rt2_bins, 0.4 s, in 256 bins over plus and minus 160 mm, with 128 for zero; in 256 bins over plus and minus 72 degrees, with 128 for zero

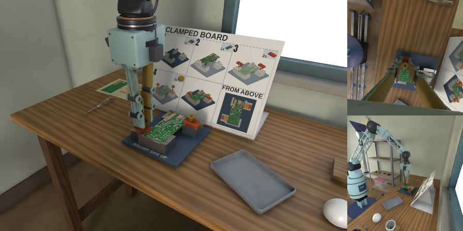R 838 162 86, 0 -1 -100, 100 5 0, 26. Camera 388 -218 440, 73 45 -51, 54 -84 1

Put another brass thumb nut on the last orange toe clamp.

0 128 128 128 128 128 65 223
